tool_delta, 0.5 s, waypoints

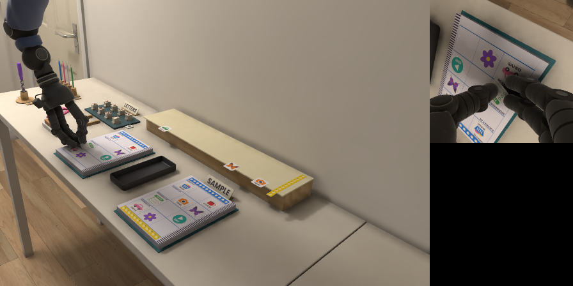R -394 539 1071, 42 89 -18, -82 46 34, 8, tips 0 -16 177, 15 14 178, -15 14 178. Camera 530, 2 44 90, 100 -5 0

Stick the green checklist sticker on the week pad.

R497497506464502488499t500501500i500500500m500500500
